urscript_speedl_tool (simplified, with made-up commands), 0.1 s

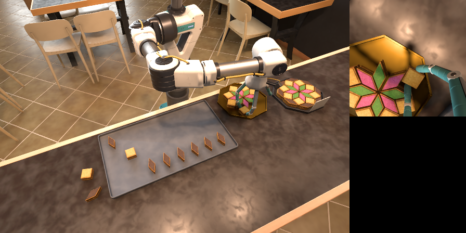R 303 694 622, 0 100 0, -87 0 -49, 113, tips 0 -138 177, 23 13 202, -21 12 202. Base. Camera 721, -3 77 64, 100 4 0

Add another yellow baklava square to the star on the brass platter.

speedl(in_tool([0.000, 0.000, 0.000, 0.00, 0.00, 0.00]), a=5)
rq_move(94)
set_thumb([0.000, 0.000, 0.000])
set_index([0.000, 0.000, 0.000])
set_middle([0.000, 0.000, 0.000])
set_base([0.000, 0.000, 0.00])
